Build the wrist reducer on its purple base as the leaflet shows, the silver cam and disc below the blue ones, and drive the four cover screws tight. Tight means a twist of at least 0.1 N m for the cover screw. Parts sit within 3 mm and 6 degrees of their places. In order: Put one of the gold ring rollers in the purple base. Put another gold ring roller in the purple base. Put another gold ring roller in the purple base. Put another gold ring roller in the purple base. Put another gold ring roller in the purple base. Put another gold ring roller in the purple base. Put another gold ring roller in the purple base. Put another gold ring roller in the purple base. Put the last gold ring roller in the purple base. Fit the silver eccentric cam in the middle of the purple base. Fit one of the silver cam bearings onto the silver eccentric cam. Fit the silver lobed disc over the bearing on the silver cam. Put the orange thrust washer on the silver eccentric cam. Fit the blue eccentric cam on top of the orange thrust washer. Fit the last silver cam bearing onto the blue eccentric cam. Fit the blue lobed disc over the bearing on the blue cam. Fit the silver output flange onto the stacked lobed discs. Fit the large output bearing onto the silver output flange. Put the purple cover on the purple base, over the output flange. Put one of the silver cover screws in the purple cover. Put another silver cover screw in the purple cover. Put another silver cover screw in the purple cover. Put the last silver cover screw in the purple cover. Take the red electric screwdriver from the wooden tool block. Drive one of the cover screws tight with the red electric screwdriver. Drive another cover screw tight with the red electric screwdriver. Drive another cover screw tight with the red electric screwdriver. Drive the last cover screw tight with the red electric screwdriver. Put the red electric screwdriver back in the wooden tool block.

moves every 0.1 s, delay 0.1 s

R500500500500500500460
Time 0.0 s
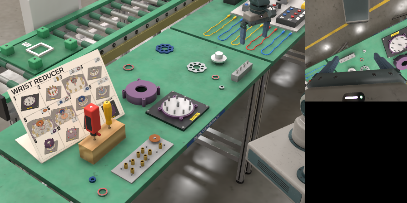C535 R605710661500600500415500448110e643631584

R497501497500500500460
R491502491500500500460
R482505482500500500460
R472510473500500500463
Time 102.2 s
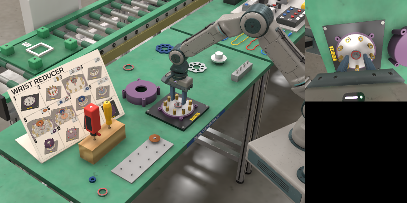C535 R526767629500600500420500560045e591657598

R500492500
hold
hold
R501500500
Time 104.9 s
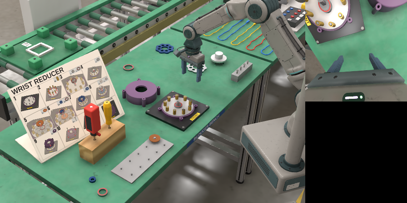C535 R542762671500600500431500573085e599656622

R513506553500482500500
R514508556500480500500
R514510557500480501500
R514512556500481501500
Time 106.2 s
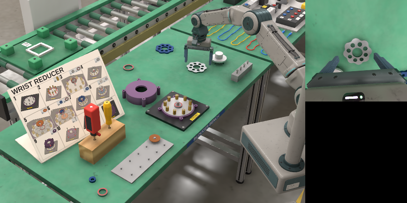C535 R554772718500600500403501524110e604685652

R500500500
hold
R499502500500499500500
R498504500
R498508501
R498510501
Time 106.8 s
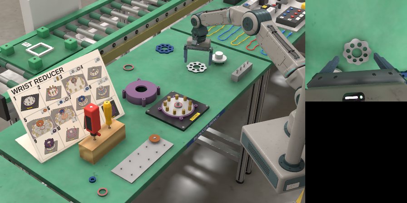C535 R553773718500600500403501523110e603686652

R498512501
R499511500
R500509500
R500506500
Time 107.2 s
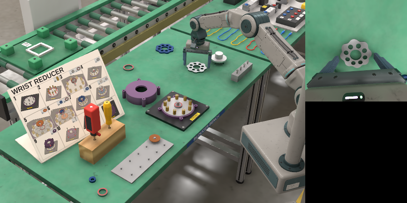C535 R553778718501600500403501523110e602689653

hold
R500501500
R500500500500500500460
R500500500500500500460
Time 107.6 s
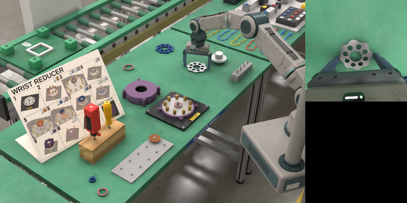C535 R553779718500600500403501523110e602690653

R500500500500500500460
R500500500500500500490
R500500500500500500490
R500500500500500500490
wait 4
R500493498
R498486494
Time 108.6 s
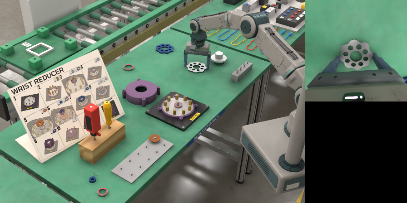C535 R553779718501600500403501523101e602690653

R494480480
R489479464
R486479453500501500500
R485482450
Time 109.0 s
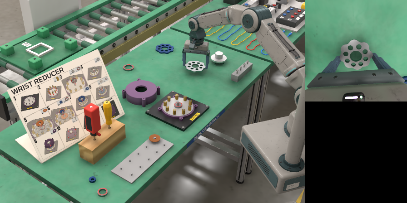C535 R550772708500600500403500524101e602681648

R485485449500501500500
R484487448
R484488447e498475474
R485489447499501500500
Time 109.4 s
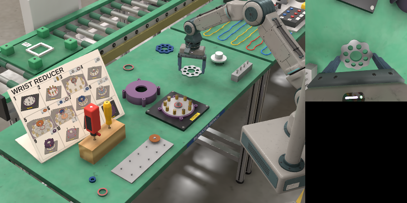C535 R543766687500600500403500525101e600667636

R485490448
R484491447500501500500
R483492447
R484493447500501500500
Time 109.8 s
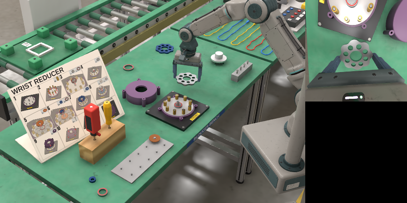C535 R537763665500600500403500526101e599658625

R485495447
R485497447
R485499449
R486502454500501500500
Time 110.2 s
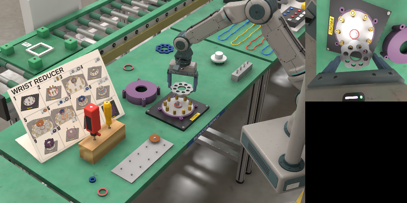C535 R530761642500600500404500527101e597653614

R490506468
R495508482
R498506493
hold
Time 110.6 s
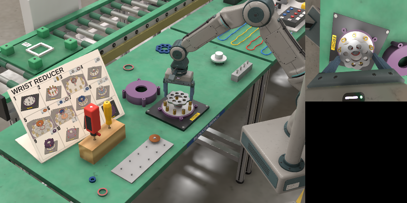C535 R527764631500600500404500528101e593653608

R500499500
hold
hold
hold
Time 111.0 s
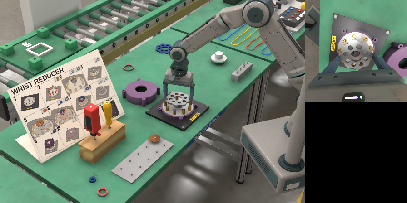C535 R527765630500600500404500528101e593653608

hold
R502503500
R503506500
R502508500
R500507500499500500500
R500508500495500501500
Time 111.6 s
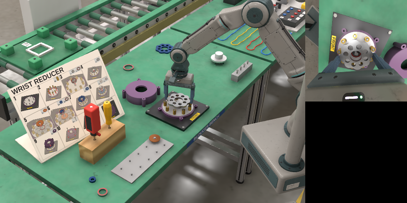C535 R527767631500600500404500528101e592654608

R501508500491501503500
R501506501
R501504500497500501500
R500502500
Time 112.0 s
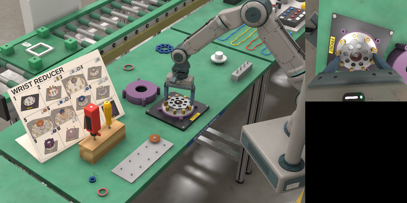C535 R527770631498600492404500529101e593656613

R499500499501500500500
R500500499505500499500
R500499499508500498500
R500499500507500498500
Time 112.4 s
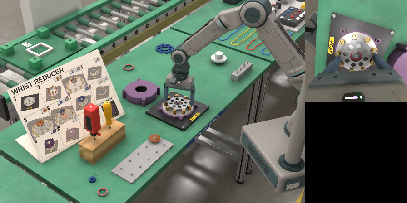C535 R527771630498600494404500528101e592656612

R501500501
hold
R501500500
hold
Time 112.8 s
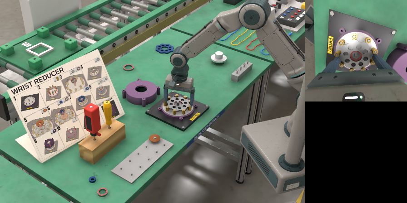C535 R527772631500600500404500528101e590656609

hold
hold
R499499499
R497500498
R498500497
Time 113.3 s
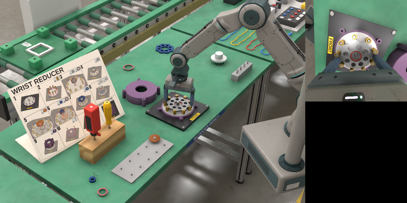C535 R527772630500600500404500528101e590656609

R500501497
hold
R500501499
R500500500
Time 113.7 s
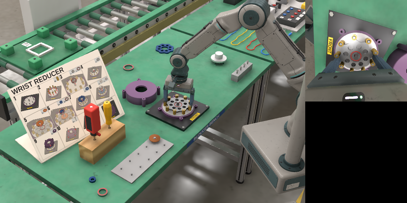C535 R527772630500600500404500529101e590656609

R501500501
hold
R501500501500500500510
R501500501500500500508
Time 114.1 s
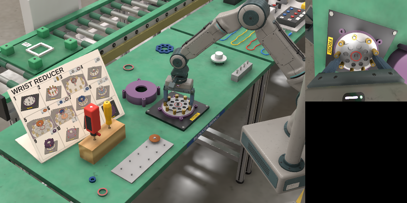C535 R527773630500600500404500528101e590656609

R501500501
R501495501
R500489500
R500483500
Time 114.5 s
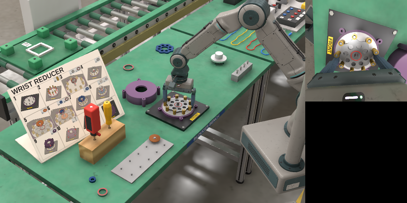C535 R527772631500600500404500528109e590656609

R500481499500499500460
R497484495500498500460
R494490488500495500480
R488494476500491500500
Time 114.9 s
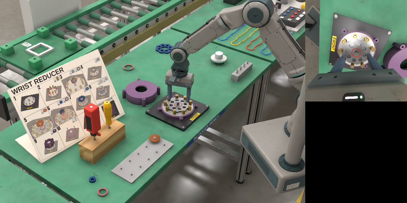C535 R527765630500600500404500527069e593653607

R483496465500486500500e494502492
R478498457500483500500
R477501455500482500500
R477502453500482500500
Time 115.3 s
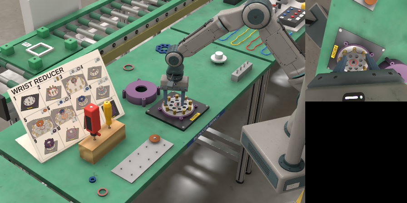C535 R520763617500600500400500510059e591654604

R477503452500482500500
R476504453500482500500
R476506453499482500500
R478507456499483500500
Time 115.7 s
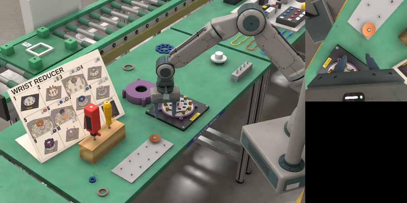C535 R511765597500600500401500483059e584657597

R481509460500484500500
R486509471500489500500
R491508482500493500500
R496504493
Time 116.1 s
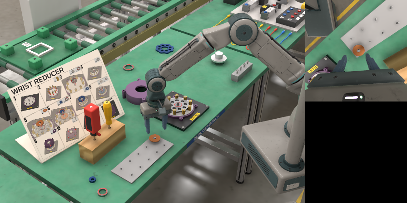C535 R503768581501600500407501462059e577664591

hold
hold
hold
hold
R501503500
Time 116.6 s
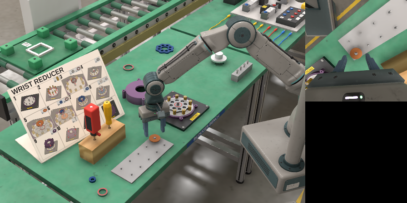C535 R502769579501600500408501460059e576665591

R501507500
R501512500
R500515500
R500513500
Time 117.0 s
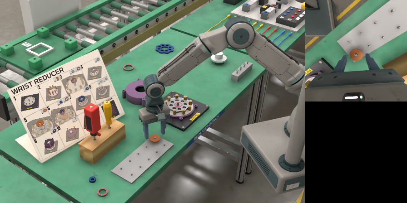C535 R502773579501600500408501460059e575666591

R500509500
R501505500
hold
hold
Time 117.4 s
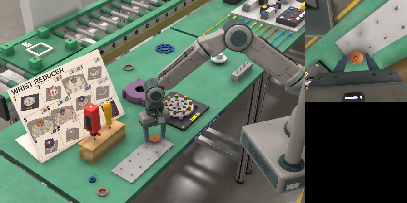C535 R502776579501600500408501460059e573668591

R500499500500500501460
R500499500500500501460
R500500500500500500460
R500500500500500500490
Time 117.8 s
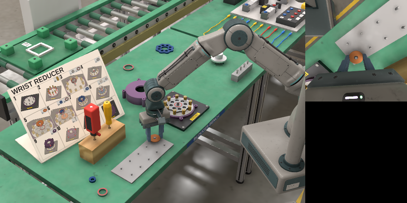C535 R502776579500600500408500460041e573668591

R500500500500500500490
R500500500500500500490
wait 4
R500492500
R502484503
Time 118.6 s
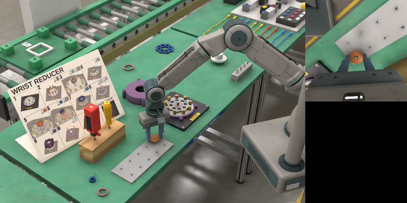C535 R502776579500600500408500460041e573668591

R508476515
R515474529
R520476540
R523482546
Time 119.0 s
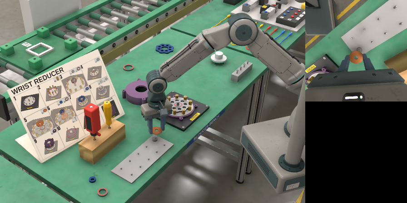C535 R505768584500600500408500460041e578662593

R525487548
R525490550
R526492550
R526496550
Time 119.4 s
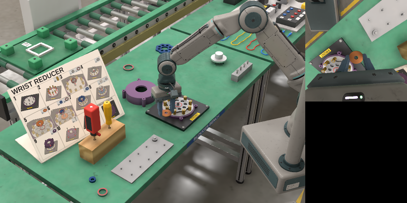C535 R514762604500600500408500460041e588655602

R525501548
R522505543e513499522
R515509530
R508511516
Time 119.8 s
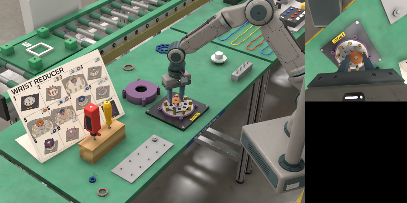C535 R524762624500600500408500460041e595653611

R503508506
hold
hold
hold
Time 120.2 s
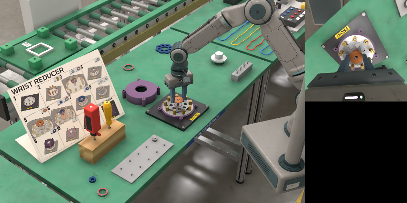C535 R527765628500600500408500460041e595654613

hold
R500500500
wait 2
R500503500
R500506500
R500508500
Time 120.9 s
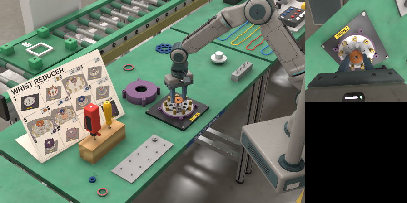C535 R526766628500600500408500460041e595654613

R500507500
hold
R500501500
hold
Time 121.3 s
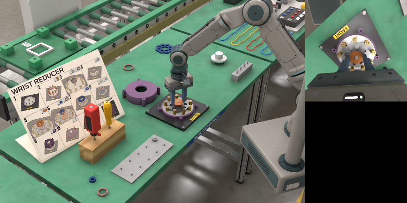C535 R526768628500600500408500460041e594655614

hold
R500502500
R500505500
R500507500
R500506499
R501504499
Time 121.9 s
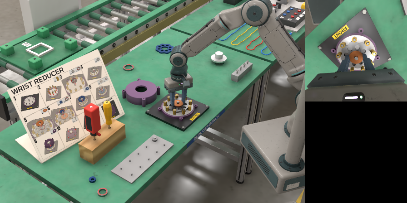C535 R526770628500600500408500460041e593656614

R501501500500500500513
hold
hold
hold
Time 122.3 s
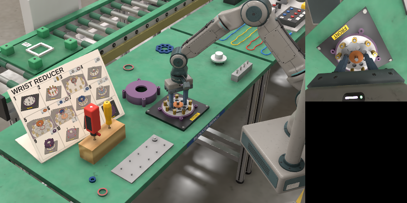C535 R526771628500600500408500460054e593657614

hold
R500497500
R500494500
R500490500
R500486500
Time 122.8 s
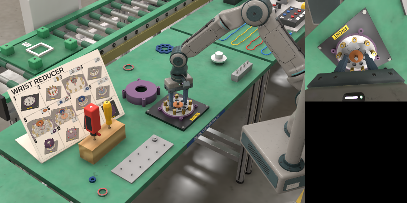C535 R526769628500600500408500460054e593656614

R500484500
R500484500
R500488500
R500492500
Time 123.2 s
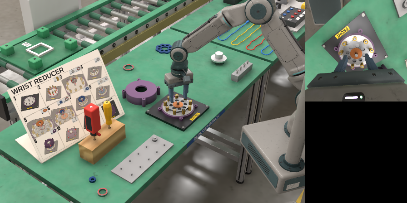C535 R526763628500600500408500460054e596653613

R500496501
hold
hold
hold
B501500503
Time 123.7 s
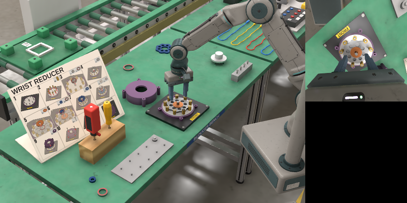C535 R526762628500600500408500460054e596653613

B503500510
B507500520
R500500499 B512500531
B516501541
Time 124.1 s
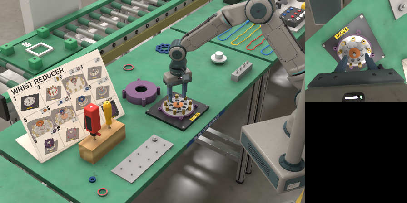C535 R524762626500600500409500458054e595653612

B519501549
R500500499 B522501557
B524501563
B527502571
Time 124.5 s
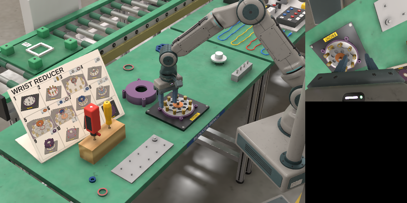C535 R514762614500600500416500445054e585653610

R499500499500499500500 B529502576
B530502580
R500500500 B530502581
B531502583
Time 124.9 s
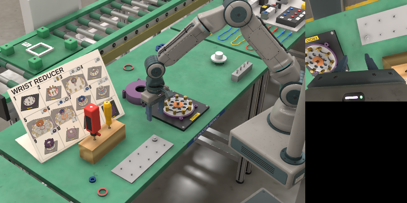C535 R501762593500600500431500428054e572653605

B531502583
B530502581
B529502578
B527502573
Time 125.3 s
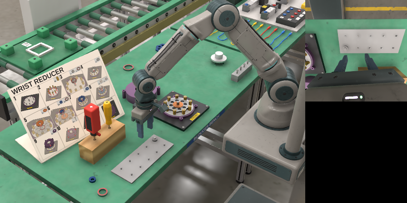C535 R493762568500600500450500414054e559653596

B525502567
B522502559
B519501550
R500499501 B515501541
